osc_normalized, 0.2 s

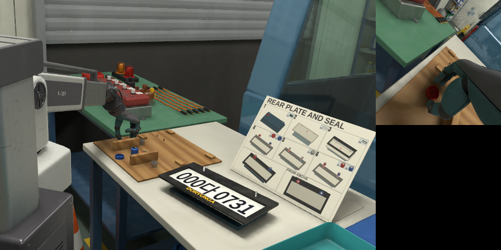R 792 -3 830, 0 0 -100, 83 -56 0, 44, tips 15 18 122, 24 77 123, 6 77 123, -9 31 78, -19 32 71. Base. Camera -648 -539 1444, 92 19 -34, 22 -97 8

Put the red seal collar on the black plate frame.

[-0.006, -0.002, -0.048, 0.000, 0.000, 0.000, 0.06, 0.000, 0.000, 0.000, 0.000, 0.000, 0.000, 0.000, 0.000, 0.000, 0.000, 0.000, 0.000, 0.000, 0.000, 0.000, 0.000, 0.000, 0.000]
